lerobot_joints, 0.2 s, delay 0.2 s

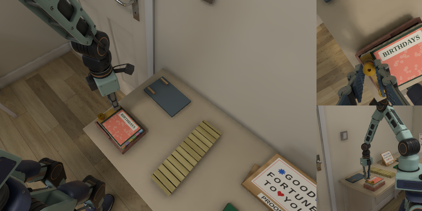R joints 44 39 18 122 -29 22 -143, 385 -187 105, 1 1 -100, -64 -77 -1, 22. Torso joints 424. Base. Camera 109 -460 676, 49 17 -86, 35 -94 2
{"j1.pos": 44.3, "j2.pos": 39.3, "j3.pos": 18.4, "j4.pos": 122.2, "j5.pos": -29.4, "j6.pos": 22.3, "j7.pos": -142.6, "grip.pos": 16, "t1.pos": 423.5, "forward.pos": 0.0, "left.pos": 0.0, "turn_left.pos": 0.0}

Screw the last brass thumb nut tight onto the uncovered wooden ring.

{"j1.pos": 38.4, "j2.pos": 39.7, "j3.pos": 11.5, "j4.pos": 121.7, "j5.pos": -19.7, "j6.pos": 20.1, "j7.pos": -121.8, "grip.pos": 12, "t1.pos": 423.5, "forward.pos": 0.0, "left.pos": 0.0, "turn_left.pos": 0.0}
